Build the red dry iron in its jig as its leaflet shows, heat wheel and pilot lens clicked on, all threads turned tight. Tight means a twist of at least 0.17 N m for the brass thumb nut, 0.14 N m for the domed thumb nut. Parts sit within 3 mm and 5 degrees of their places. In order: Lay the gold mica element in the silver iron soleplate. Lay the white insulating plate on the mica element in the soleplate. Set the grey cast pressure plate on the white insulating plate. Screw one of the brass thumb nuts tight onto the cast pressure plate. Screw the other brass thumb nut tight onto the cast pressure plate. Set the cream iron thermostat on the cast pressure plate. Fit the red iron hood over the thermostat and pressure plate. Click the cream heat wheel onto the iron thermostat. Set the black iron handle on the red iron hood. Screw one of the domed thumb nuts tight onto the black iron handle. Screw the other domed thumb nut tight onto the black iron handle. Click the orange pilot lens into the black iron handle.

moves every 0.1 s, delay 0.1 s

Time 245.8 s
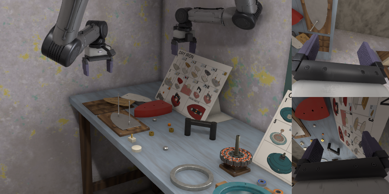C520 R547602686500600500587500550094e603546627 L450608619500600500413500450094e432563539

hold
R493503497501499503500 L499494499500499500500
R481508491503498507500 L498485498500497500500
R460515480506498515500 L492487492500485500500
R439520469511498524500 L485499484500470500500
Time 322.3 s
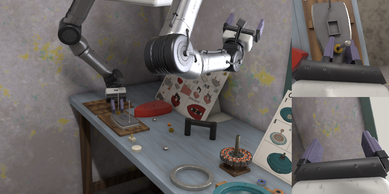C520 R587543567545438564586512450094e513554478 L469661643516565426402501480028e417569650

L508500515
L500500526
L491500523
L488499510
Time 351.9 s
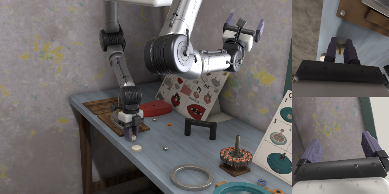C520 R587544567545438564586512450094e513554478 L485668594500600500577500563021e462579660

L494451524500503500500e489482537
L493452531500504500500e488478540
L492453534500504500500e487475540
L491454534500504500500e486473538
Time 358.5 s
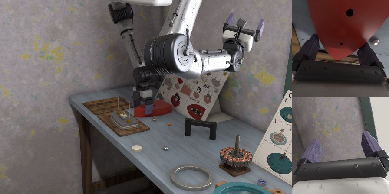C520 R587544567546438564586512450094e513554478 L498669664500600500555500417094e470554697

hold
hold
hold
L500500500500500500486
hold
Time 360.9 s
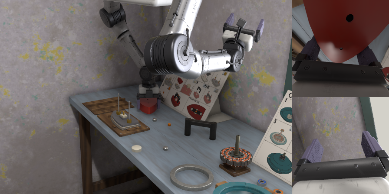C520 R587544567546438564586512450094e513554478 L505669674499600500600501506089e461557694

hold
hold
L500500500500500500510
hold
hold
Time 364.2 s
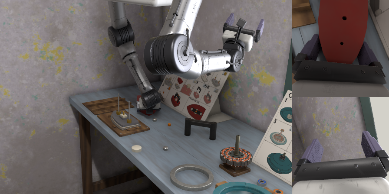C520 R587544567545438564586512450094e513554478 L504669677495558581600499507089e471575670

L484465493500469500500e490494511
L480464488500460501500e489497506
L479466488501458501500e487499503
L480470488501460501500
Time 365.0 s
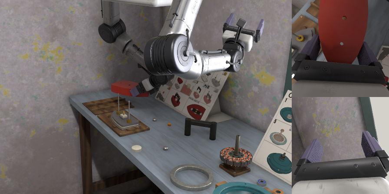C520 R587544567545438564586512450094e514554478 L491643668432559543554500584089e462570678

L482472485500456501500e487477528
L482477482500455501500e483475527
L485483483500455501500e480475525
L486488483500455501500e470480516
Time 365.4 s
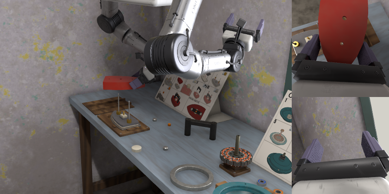C520 R587544567545438564586512450094e514554478 L484632662419558496495499600089e458561690

L486493483499455501500e460485506
L487497483499454500500
L488498485500455500500
L489498486500455501500
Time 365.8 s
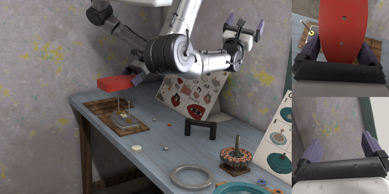C520 R587543567545438564586512450094e514554478 L478628656438558448436500577089e443553694

L490498487500455501500
L490499488500455500500
L490499489500455500500
L490498490499455500500
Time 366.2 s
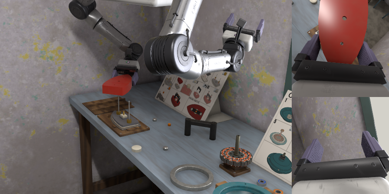C520 R587544567545438564586511450094e514554478 L474628650481558421403499523089e423545692

L491498491499455500500
L492504494500461500500
L494517497500475500500
L497528499500488500500
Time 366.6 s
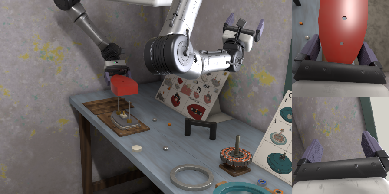C520 R587544567545438564586512450094e514554478 L470628646534558426409499458089e407536686

L500530499
L499526499
L499518500
L500511501
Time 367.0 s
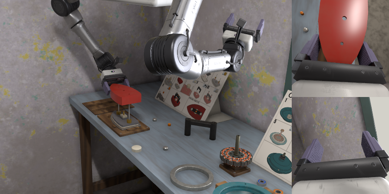C520 R587544567546438564586512450094e513554478 L470640646538558428412499453089e409544681

hold
hold
hold
L500502500
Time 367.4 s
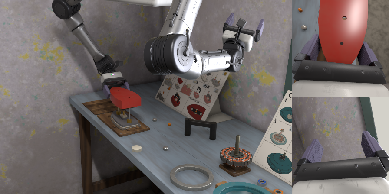C520 R587544567546438564586512450094e513554478 L470642646538558428412499453089e409545680

L500504499
L500505499500499500500
L499506500
L499505500
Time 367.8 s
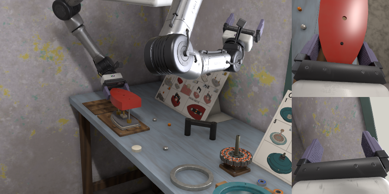C520 R587544567546438564586512450094e513554478 L470644646539558429412499452089e409547679

L500504500
L501503500
hold
L500501501
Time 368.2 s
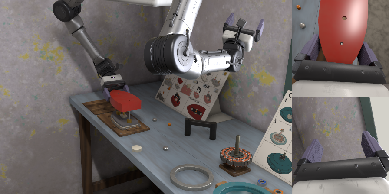C520 R587544567546438564586512450094e513554478 L470645646539558428412499452089e410548678

hold
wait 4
L500500500
L500501500
L500502500
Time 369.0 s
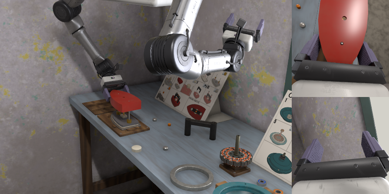C520 R587544567546438564586512450094e513554478 L470645646539558429412499452089e410548678

L500502500
hold
hold
hold
L500504500
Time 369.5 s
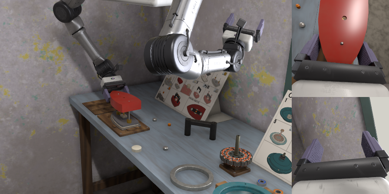C520 R587544567546438564586512450094e513554478 L470646646539558428412499452089e410549678

L500510500501500500500
L500517500
L500522500
L500527500
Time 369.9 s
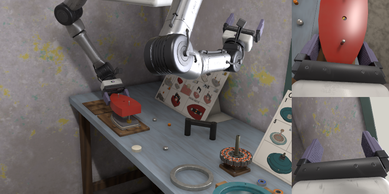C520 R587544567546438564586512450094e513554478 L470651646539559429412500452089e412552676

L500529500
L500525500
L500519500
L500512500
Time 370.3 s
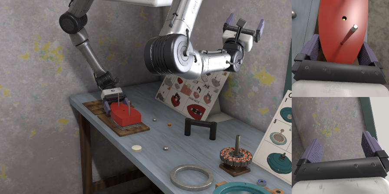C520 R587543567546438564586512450094e513554478 L470662646539558429412500452089e418560670

L500507500
L500503501
hold
hold
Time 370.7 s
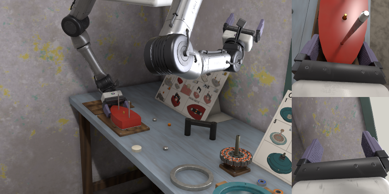C520 R587544567546438564586512450094e513554478 L470665646539558429412500452089e421563668

L500500500
hold
hold
L500500500500500500510
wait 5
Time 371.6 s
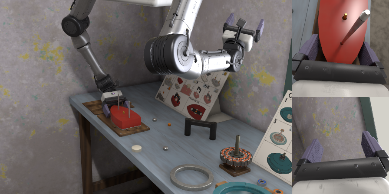C520 R587544567546438564586512450094e513554478 L470665646539558429412499452094e421563668

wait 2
L498491504
L495480508
L492467513
L494459509501501501500
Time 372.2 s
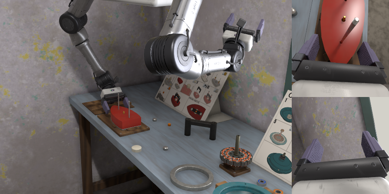C520 R587544567545438564586512450094e514554478 L468658649539559429412499452094e415557673

L502462489505503503500
L509471467510504506500e491473521
L512481460511504505500e500484517
L511488466510504504500e507493515
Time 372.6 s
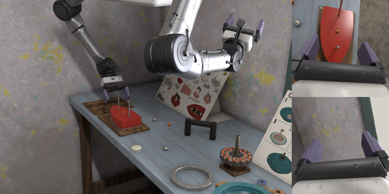C520 R587544567546438564586512450094e514554478 L470646641532568434410499456094e410547679

L509492471509503504500e510500510
L510494470508503504500
L510497468509504504500e500514485
L510500466510504504500e491520469
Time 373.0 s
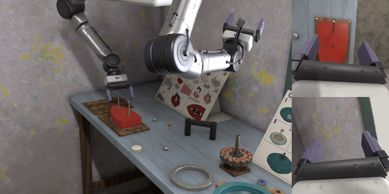C520 R587544567546438564586512450094e513554478 L474642627524579443408500461094e413548681

L510502466511503505500e490523460
L513506460513504506500
L516511453516505506500
L518516447518506505500
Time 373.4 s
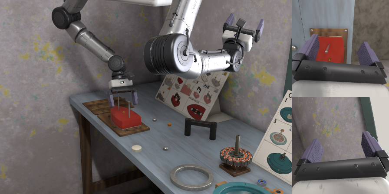C520 R587544567546438564586512450094e513554478 L479645610514589457406499467094e411560662

L517520448518506505500
L518522449518506505500e525532436
L517522450518506505500e529528438
L517520453517506504500e531521443
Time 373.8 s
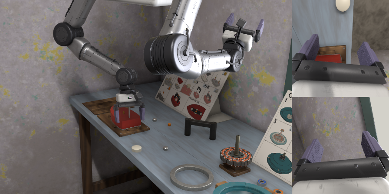C520 R587544567546438564586512450094e513554478 L486654589505598481403500475094e420573635

L515518457515505504500e531516448
L511517466512504503500
L508517475508503502500
L504515487505502501500
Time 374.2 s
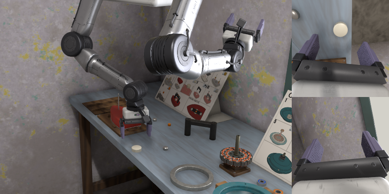C520 R587544567546438564586512450094e513554478 L491661573500600498402500481094e432579617

L502512495
L500507500
hold
hold
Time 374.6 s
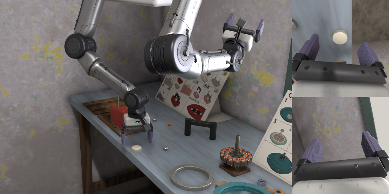C520 R587544567546438564586512450094e513554478 L492665572500600500402500481094e434579615

L500507500500500500464
L500514500
L500518500
L501517500
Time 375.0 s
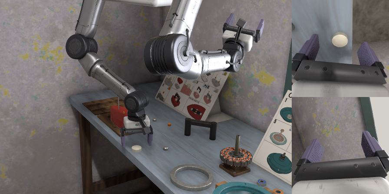C520 R587544567546438564586512450094e513554478 L492669572500600500402500481090e437580614

L500513501
L500508501e506502503
L500504500
hold
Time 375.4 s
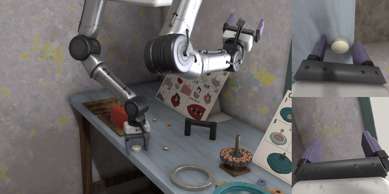C520 R587544567546438564586512450094e513554478 L492674573500600500402500481058e439581614

hold
hold
L500500500500500500472
hold
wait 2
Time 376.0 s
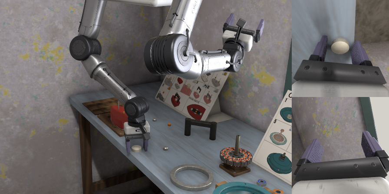C520 R587544567546438564586512450094e513554478 L492674572500600500402500481053e439581614

hold
hold
hold
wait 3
L499489502
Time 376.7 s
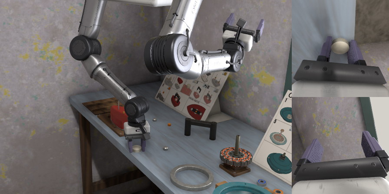C520 R587544567546438564586512450094e513554478 L492674572500600500402500481039e439581614

L498478506500499500500
L494469520500497500500
L491464535500495500500e468491528
L488462546500493500500e466488535
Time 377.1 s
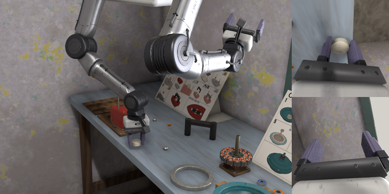C520 R587544567545438564586511450094e514554478 L491666575500600500402500479039e433579617

L487464549500492500500e467486535
L487465549500492500500e470484534
L488464550501493500500e472482535
L487464551501493500500e474480535
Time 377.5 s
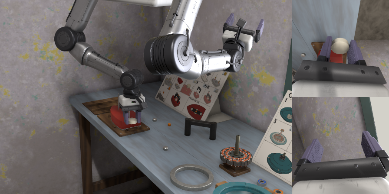C520 R587544567545438564586511450094e514554478 L485648597500600499405500468039e417571635

L487466550500492500500e476479536
L486474552500492500500e479478537
L486486554501492501500e483478536
L488506549501493501500e491483529
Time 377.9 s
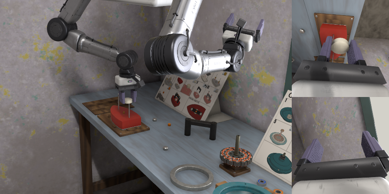C520 R587544567545438564586511450094e514554478 L480636618500600500409500458039e408562650

L491524540500494500500e498491519
L494532526500496500500e503499509
L496529515500497500500e505503502
L498522506e505504499
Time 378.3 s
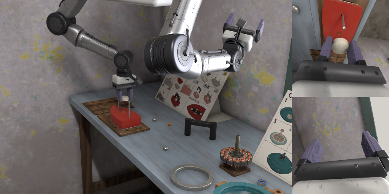C520 R587544567546438564586512450094e513554478 L477645633500600500413500451039e409561655

L499514502
L500506501
hold
hold
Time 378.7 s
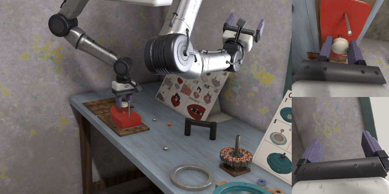C520 R587544567546438564586512450094e514554478 L476650634500600500413500450039e410562655

hold
L500504499
L500509499
L500514499
L500515500
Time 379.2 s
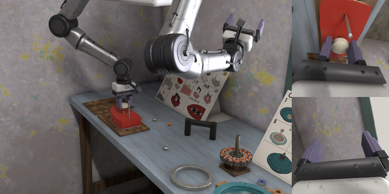C520 R587544567546438564586512450094e513554478 L476652634500600500413500450039e410563654

L500513500
L500509500
L500507500500500499500
L499507501
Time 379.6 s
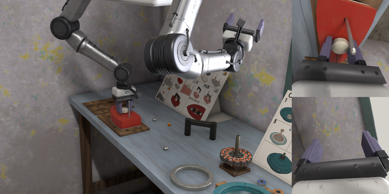C520 R587544567546438564586512450094e513554478 L476657634500600500413500450039e412565652

L500508500
L500506500
L500507500
hold
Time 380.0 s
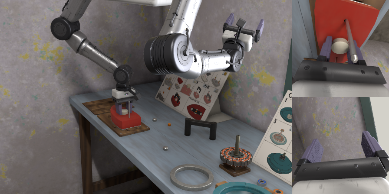C520 R587544567546438564586512450094e513554478 L476659634500600500413500450039e413565652

L500507500
L500506500
L500503500
L500500500
hold
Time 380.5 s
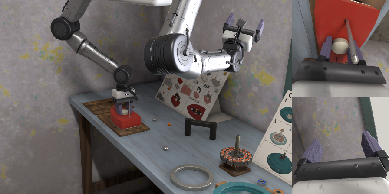C520 R587544567546438564586512450094e514554478 L476659634500600500413500450039e412565652

hold
L500500500500500500511
hold
hold
hold
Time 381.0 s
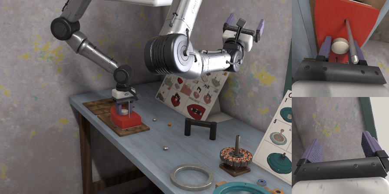C520 R587543567546438564586512450094e513554478 L476659634500600500413500450047e412565652

hold
hold
L500489500
L502477499500502500500e494493510
L509462497500508500500
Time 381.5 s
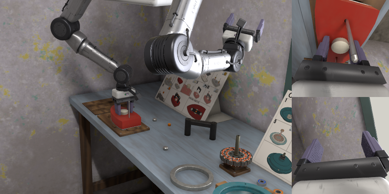C520 R587544567545438564586512450094e514554478 L477658634501600500413500450050e412564652

L520453494500516500500
L531453489500526500500
L540462486500534500500e529514515
L549480483500540501500e545523512
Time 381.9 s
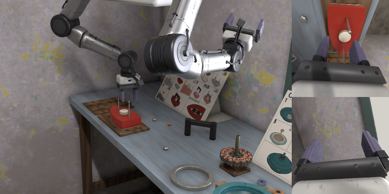C520 R587544567546438564586512450094e513554478 L486638631501600500403501477050e416565659

L554498481500545501500e558528508
L556508480500546500500e563526506
L555510481500546500500e565522506
L555509481500547500500e567517505
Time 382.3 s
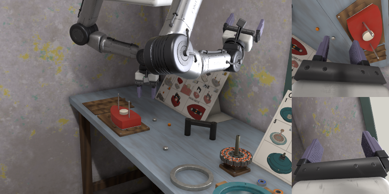C520 R587544567546438564586512450094e513554478 L508637623500600500408500539050e441575662

L555509481500547500500e569511503
L555509481499546500500e569506501
L555510481499546500500e569501499
L554510481500546500500e568497496
